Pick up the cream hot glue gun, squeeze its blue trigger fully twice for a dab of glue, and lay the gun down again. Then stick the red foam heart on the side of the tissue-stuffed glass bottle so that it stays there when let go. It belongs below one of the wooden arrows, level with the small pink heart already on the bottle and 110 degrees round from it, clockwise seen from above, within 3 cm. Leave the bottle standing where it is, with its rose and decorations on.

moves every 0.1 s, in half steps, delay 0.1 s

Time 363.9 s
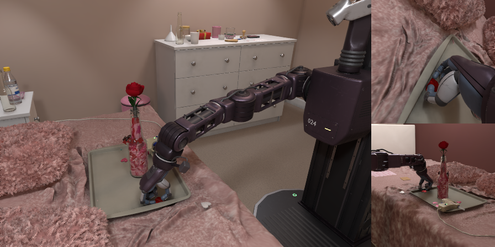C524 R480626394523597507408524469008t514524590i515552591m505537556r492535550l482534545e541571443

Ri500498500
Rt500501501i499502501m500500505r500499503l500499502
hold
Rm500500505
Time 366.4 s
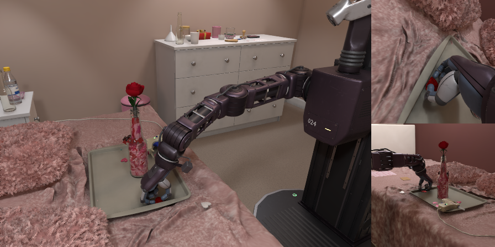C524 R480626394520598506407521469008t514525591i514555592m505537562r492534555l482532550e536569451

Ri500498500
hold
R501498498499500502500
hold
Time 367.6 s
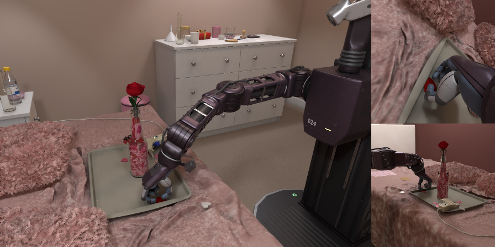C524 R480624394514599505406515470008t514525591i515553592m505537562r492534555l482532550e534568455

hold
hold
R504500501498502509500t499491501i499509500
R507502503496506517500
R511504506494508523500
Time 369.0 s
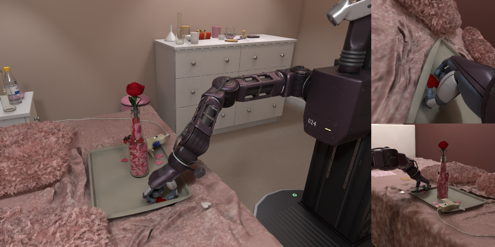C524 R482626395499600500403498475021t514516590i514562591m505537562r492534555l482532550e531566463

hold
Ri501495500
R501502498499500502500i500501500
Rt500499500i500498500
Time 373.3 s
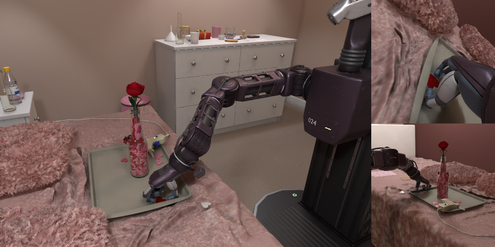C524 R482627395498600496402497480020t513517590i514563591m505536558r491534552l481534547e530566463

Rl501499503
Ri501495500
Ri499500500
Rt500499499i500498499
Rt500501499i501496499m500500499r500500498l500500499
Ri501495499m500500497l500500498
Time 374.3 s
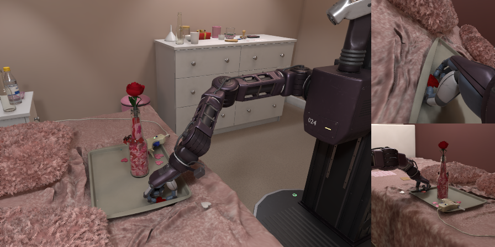C524 R482627395498600496402497480015t514520590i514559591m505536558r492533552l482533547e530566463

Rt500505499i501493498m500500497r500500498l500500498
hold
Rm500500498r500500498l500500498
hold
Rm500501498r500501498l500501498
R503500500501500496500
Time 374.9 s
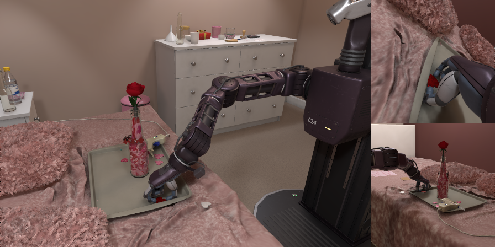C524 R482626395498600496402497480016t514520590i514559592m505537554r492534549l482534544e531566463

R503500500502500491500
R503500500502500488500
R503500500502502488500t500505498m500501499r500501499l500501499
R503500500502502488500
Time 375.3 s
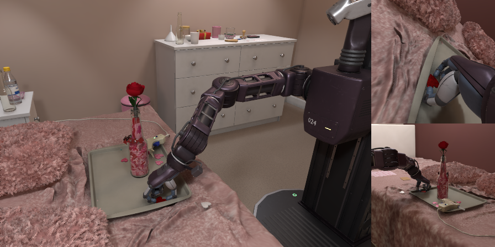C524 R482626395504600497402504480016t514520591i514558591m505538553r492534548l482534543e531567462

R503500500503502490500
R501500498503502493500
Rr500501499
hold
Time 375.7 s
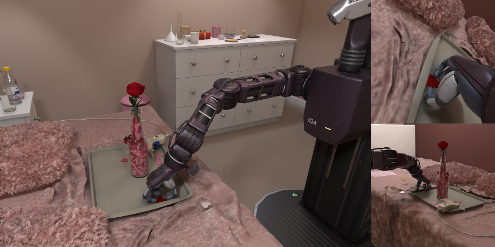C524 R482626395509600499402509482017t514519591i514558591m505538552r492535547l481535542e532567460

R503500500
hold
hold
R501500498501502496500i501495499
R501500498502504491500t500505498i500495499
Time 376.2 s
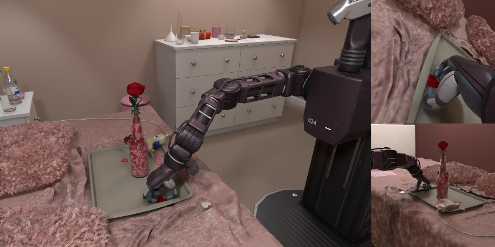C524 R482626395510599499402510482017t514519591i515558591m505538552r492536547l481535542e532567459

R500498497502506488500t501504498i500496499
R498498499502506488500m500500501l500500501
R498500499502506488500r500500501
R500500500500506490500m500499501
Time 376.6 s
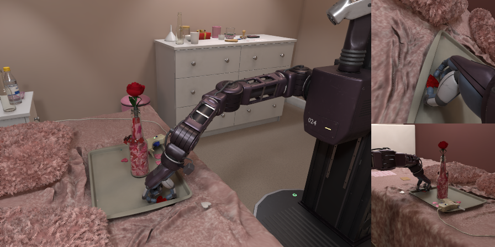C524 R482626395518598499403518486016t514519591i514558591m505538553r492536547l481535543e534568455

Ri500497500
Rt501503499
Rm500500501l501499501
Rr500500501
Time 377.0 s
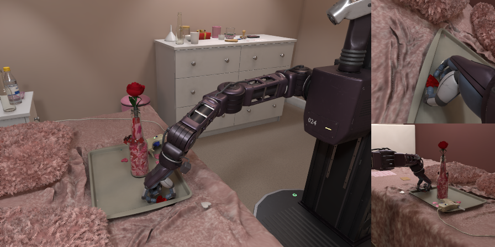C524 R482626395521598499403520488016t514520590i514558591m505537554r492536548l481535543e534568454

hold
hold
R501502498503504497500
R501500498502506494500
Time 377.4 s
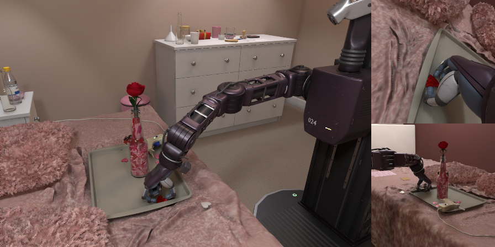C524 R482626395521598499403521488016t514520591i514558591m505537554r492536549l482534544e535569453

R501500498501508493500
R501500498501508493500m500500501
Rt501502499
R501502498
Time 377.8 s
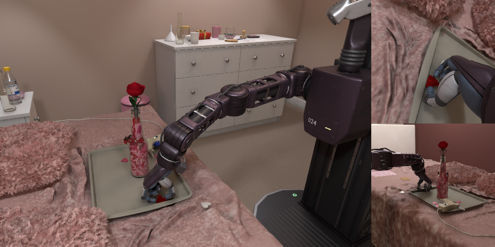C524 R482625395526597498404525493015t514520590i514558592m505537555r492536549l482534544e537569449

hold
hold
Rr499500501
Ri500498499
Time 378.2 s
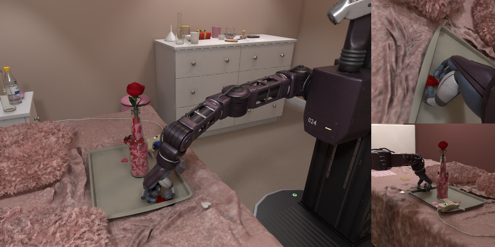C524 R482625395526597498404525493015t514521590i514558592m505537555r492536549l482534544e538569449

hold
Rt500501500r500500501
hold
Rr500500501
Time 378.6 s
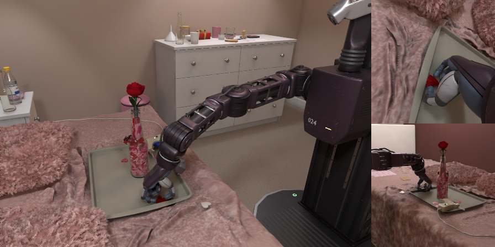C524 R482625395526597498404525493015t514521590i514558591m505537555r491536550l482534544e538569449

Ri500498500r500500501
hold
hold
Rr500500506
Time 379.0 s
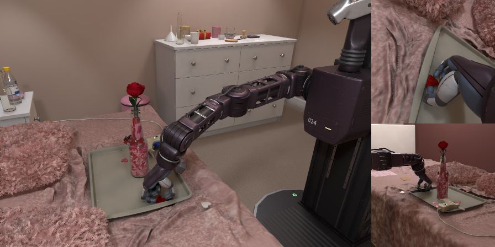C524 R482625395526597498404525493015t514521590i514558592m505537555r491536551l482534544e538569449

hold
Rr500500505
Rr500499504
hold
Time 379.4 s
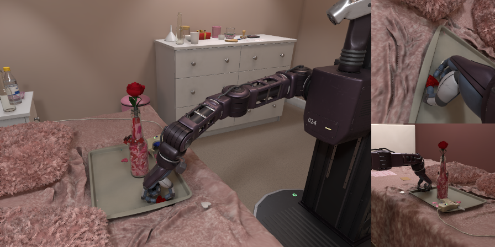C524 R482625395525597498404525493015t514521590i514558592m505537555r491535557l482534544e538569449

Rr500498503
hold
Rr500498503
Rr500499503
Rr500499503
R502502501r500499503
Rr500499503
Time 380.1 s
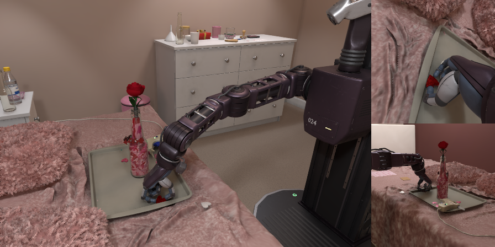C524 R482625395526597498404525493015t514521590i514558592m505537555r491532564l482534544e538569449

Rr500499503
Rr500499503
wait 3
Rr500499503
hold
Rr500499504
Rr500500504
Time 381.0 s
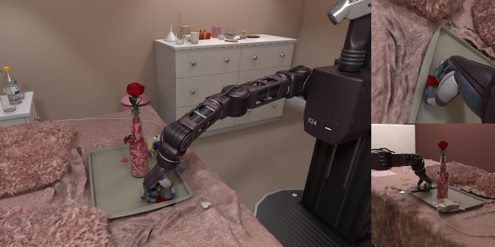C524 R482625395526597498404525493015t514521590i514558592m505537555r492529572l482534544e537569449

Rr500500504
Rr500500504
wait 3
Rr500500504
hold
Rr500500504
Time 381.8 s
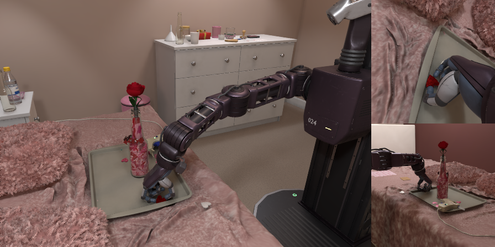C524 R482625395526597498404525493015t514521590i514558592m505537555r492529579l482534544e537569449

Rr500501504
Rr500501504
Rr500501504
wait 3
Rr500503505
hold
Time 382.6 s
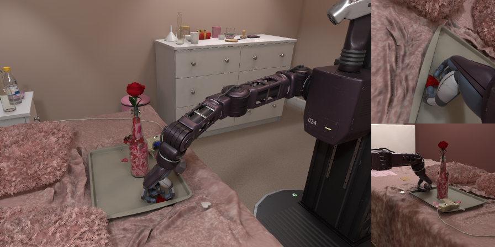C524 R482625395526597498404525493015t514521590i514558592m505537555r491531586l482534544e537569449

Rr500503504
Rr500504504
Rr500505505
Rr499505505
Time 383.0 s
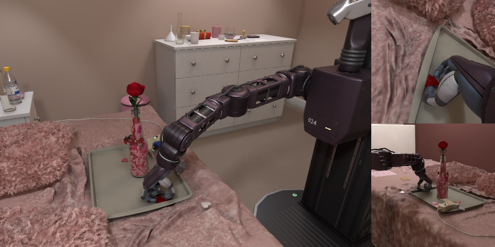C524 R482625395526597498404525493015t514521590i514558592m505537555r491535592l482534544e537569449

hold
Rr500498498
hold
hold
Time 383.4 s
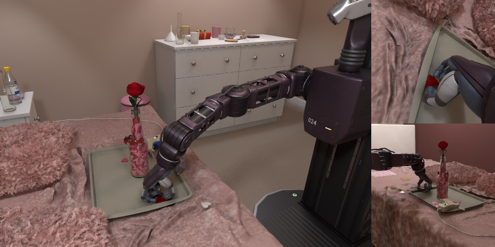C524 R482625395526597498404525493015t514521590i514558592m505537555r491536593l482534544e537569449

Rr500502503
hold
hold
Rr500501501
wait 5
R501502498499500502500
R501500498495500503500
R501500498493500505500
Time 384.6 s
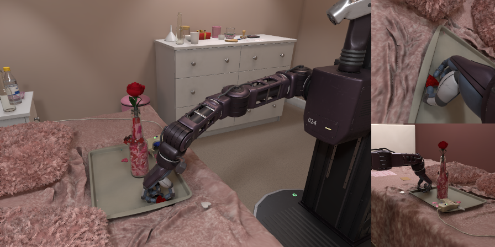C524 R482625395525597498403525493015t514521590i514558592m505537555r491538596l482534544e536569450

R501500498493500505500
R501498498493500505500r499501500
R501498498495500503500r499502500
R501498498496500502500r499503501
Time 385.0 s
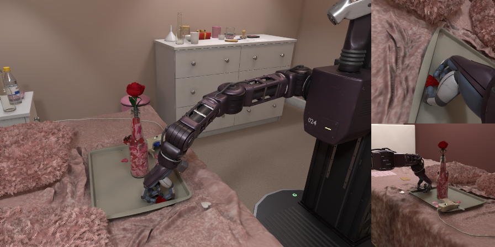C524 R482625394522597494403522492015t514521590i514558592m505537555r490538596l482534544e534568455

hold
Rr500503502
hold
Rr501499501
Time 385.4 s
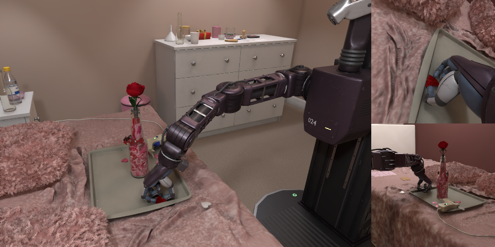C524 R482625394522597492403521491013t514521590i514557592m505537555r490539596l482534544e534568455

Rr501498501
Rr501498501
hold
R501498498r499500500
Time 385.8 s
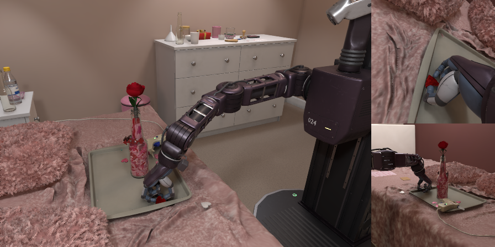C524 R481625394522597492403521491013t514522590i514556592m505537555r491537597l482534544e534568455

Rr499502499
R501498498r498504500
R501498498r499502500
Rr500501500
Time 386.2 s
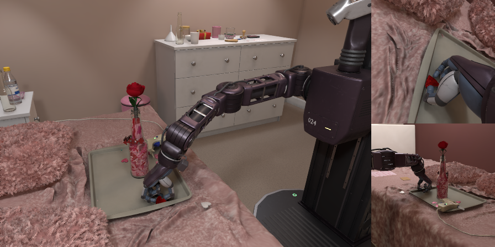C524 R481625394522597492403521491013t514522590i514556592m505537555r490539596l482534544e534568455

Rr501499500
hold
Rr501498500
Rr501497500
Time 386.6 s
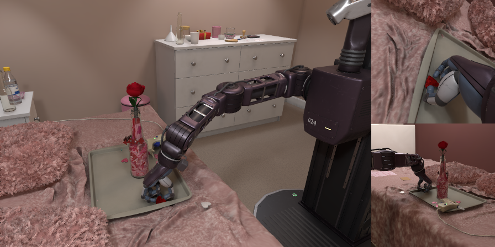C524 R481625394522597492403521491013t514522590i514556592m505537555r491539597l482534544e534568455

Rr500497499
R503498500499492502500
R506498499496482502500r499499499
R506498499496476502500r499501499
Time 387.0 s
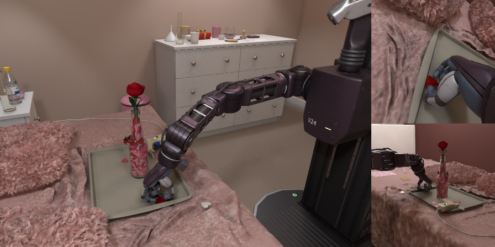C524 R481625394522597493403521488013t514522590i514556592m505537555r491536596l482534544e533568457

R506498499494474501500r500502500
R507498501494474501500
R506498502494474501500r500502501
R507498501496474502500r501502502
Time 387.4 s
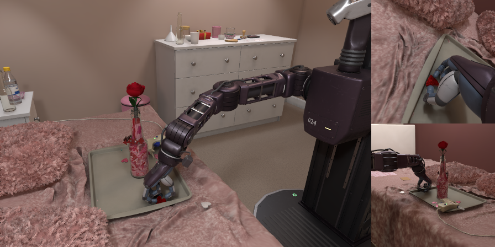C524 R482625394522597493406519471013t514522590i514556592m505537555r490538596l482534544e531569462

R506498499496476502500r501502503
R504498498497484500500r501502503
hold
Rr499501500
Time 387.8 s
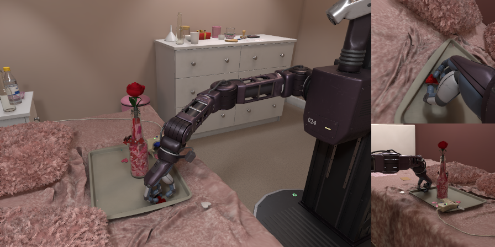C524 R483624395522597494411518458013t514522590i514556592m505537555r491539598l482534544e530570464

Rr499501499
R504500498r499503499
R503500500r498503499
hold
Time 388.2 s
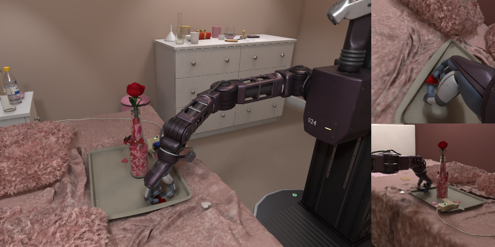C524 R483624394523597494411518458013t514522590i514556592m505537555r490539596l482534544e530570464

R501500498502500504500r499501500
R501500498505502509500r501499501
R501500498510504513500r502495500e502488494
R503502497510504516500r502495500
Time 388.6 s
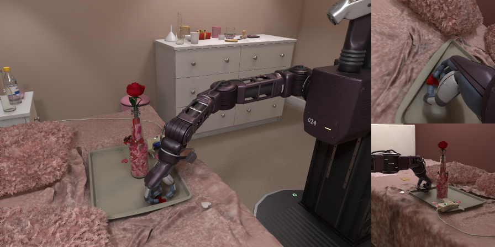C524 R483625394519598496410516459013t514522590i514556592m505537555r490540596l482534544e530569464

R503502497510504516500r501495500
R504502498510502516500r501496500
R504502498510502513500r500499500
Rr500503499
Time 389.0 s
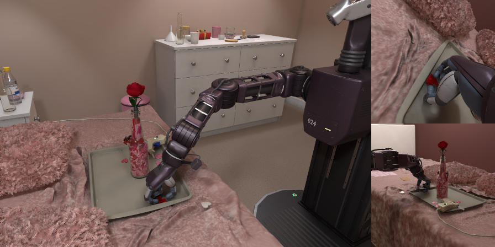C524 R482625395508600502408509462013t514522590i514556592m505537555r492535597l482534544e531567462

Rr499505500
Rr498505500
Rr498506501
Rr498506501
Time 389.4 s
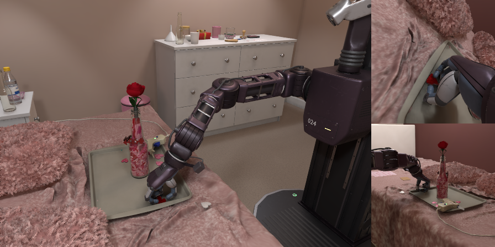C524 R483625395507600504408508462013t514522590i514556592m505537555r490539596l482534544e531567462

R501498498502502504500r499503501
R501498498504506508500r501500502
R501500498504506511500r502495500
R501500498504506511500r502495500
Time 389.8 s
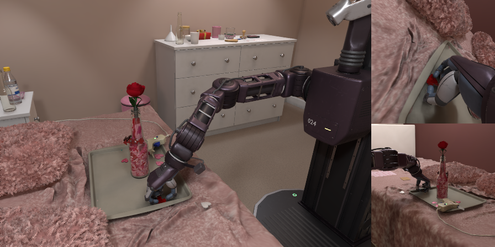C524 R482625394503600505407505464013t514522590i514556592m505537555r490542597l482534544e531567461

R501502498506506512500r501494500
R501500498504508511500r501494498
R503500497502504507500
R501500498500502503500r500498497
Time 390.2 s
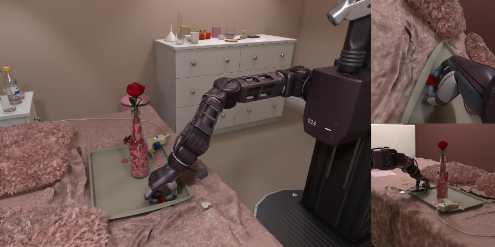C524 R482626395496600508405499469013t514522590i514556592m505537555r492535596l482534544e532566460

Rr499504500
Rr499506500
Rr499506501
Rr498507503
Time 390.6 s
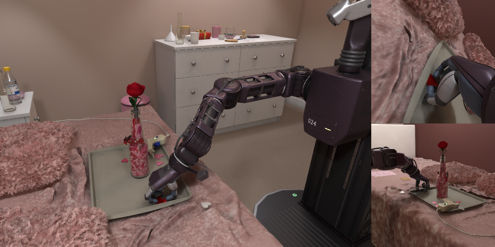C524 R482626394496600508405498469013t514522590i514556592m505537555r491536594l482534544e532566460

Rr497508505
Rr498506504
R500498500r500501503
Rr502496501
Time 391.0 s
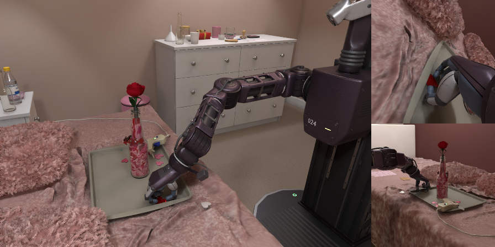C524 R482626394496600508405498469013t514522590i514556592m505537555r489543597l482534544e532566460

Rr502495500
R500500500r502493498
Rr501492495
Rr500494495
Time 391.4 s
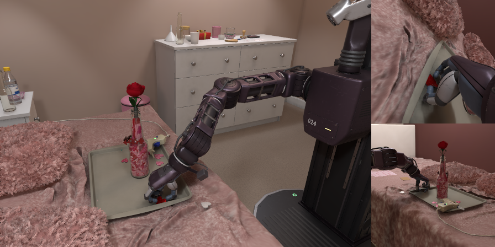C524 R482625395496600508405498469014t515521590i514556592m505537555r491537597l482534544e532566460

Ri500499500m500499507r500492482l500499506
Rt500503499i501497499m500499505r500499464l500499504
Rm500500502r501503466l500500502
Ri500498499r501506480l500500499
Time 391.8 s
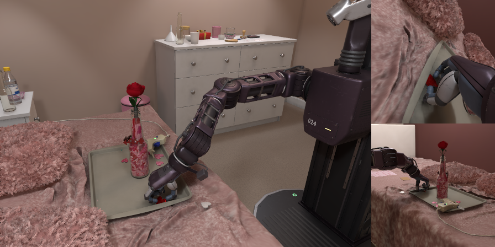C524 R482625394496600508405498469012t515522590i515555591m505536560r491528566l482533548e532566460

Rt500502500m500500498r500503493l500500498
R502498501r500500497
Rm500500499r500500497
Rt500501500i500501501m500500502r500501499l500500502
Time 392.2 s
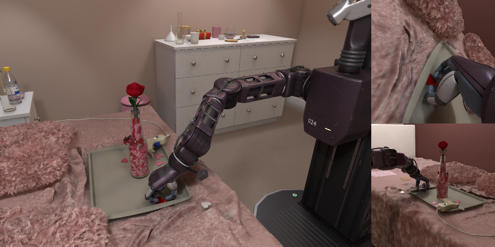C524 R482625395496600508405498469010t515523590i515554590m505537558r492533554l482533546e532566460

Rm500500504r500500501
Rt499501500
Rt499502500r500500502l500500501
Rt499501500i500498500l500499502
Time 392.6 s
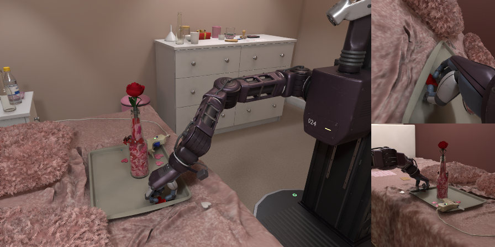C524 R482625395496600508405498469010t515523591i515554591m505537562r492533554l482533548e532566460

R501500498504498501500t500503499i500498499r500501500l500500501
R501498498507496503500i500498499m500500498r500501498l500500499
R504498498512494504500m500500497r500500498
R504498498512492504500t500503499i500499500r500500498l500500498
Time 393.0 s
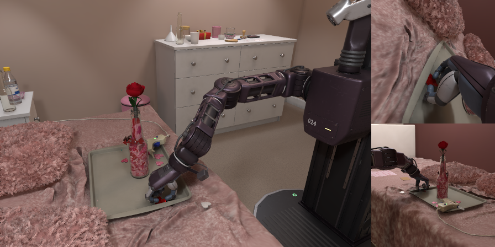C524 R482625395494599511406498467009t515524590i515553591m505537561r492534554l482533549e532566459

R503500500509494502500t500503499m500500498r500500498l500500498
Ri500499500m500500498
R500498500502500501500r500501498
Rt500501501i500501501m500500502r500500501l501500501
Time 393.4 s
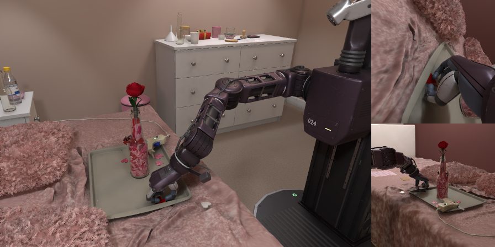C524 R482625395493598516407499464007t515525590i515552591m505537558r492534552l482533547e533566458

Rt499501500m500500505r500500502l500500501
R501500498502498501500i500500501r500500504l500500503
R503500500506496502500t499503499i500498499m500500501r500500501l500500501
R503500500509494505500t500503499m500500498r500500499l500500499
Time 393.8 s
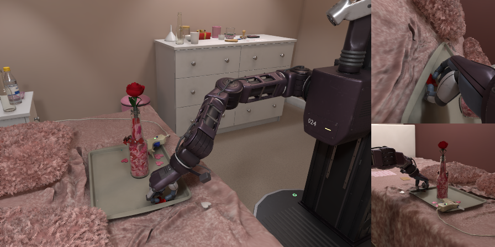C524 R482625395492598517407498463007t515525590i515552592m505536562r492534554l482533549e533566457

R503498500512494504500t500503499i500498499m500500497r500500498
R503498500509494505500m500500497r500500498
R503500500506496502500r500501498l501501499
Ri500499500m500500498
